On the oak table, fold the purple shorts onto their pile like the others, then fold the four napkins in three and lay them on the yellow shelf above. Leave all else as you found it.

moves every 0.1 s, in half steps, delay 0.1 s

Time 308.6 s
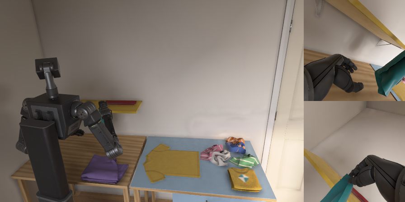C521 R393664655475558578482418555000t512530606i518541605m502541607r489539603l477540592e432697549 L343727665592535483483495402037t513485605i518437606m503436605r490436602l477434592e273700580

R478498496500524500500 L549502513502496496500
R476498496500524500500 L549500513503498494500e524508522
R476500496500524500500e414518497 L549502513503498494500e513504527
R476498496500524500500e428510497 L549502515502498496500
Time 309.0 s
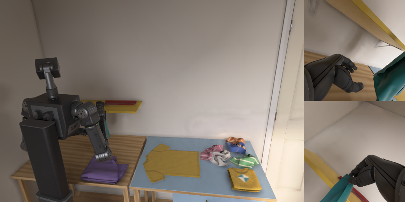C521 R389664654486558581491418557000t512530606i518541605m502541607r489539603l477540592e414703549 L352728668593533485485498401037t513485605i518437606m503436605r490436602l477434592e279702583

R478498496502524500500m502493496e440506498 L547502513502496496500
R482498496502520500500e448504497 L539500510e523506516
R486498495500516500500e460502498 L531500507502498498500e513504515
Re476500500 Le503500512
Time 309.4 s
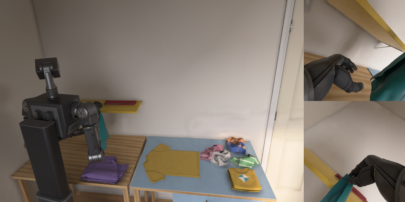C521 R386664654497557582499418557000t512530606i518541605m504541607r489539603l477540592e403704548 L360728670594531487486499401037t513485605i518437606m503436605r490436602l477434592e283703587

hold
hold
hold
hold
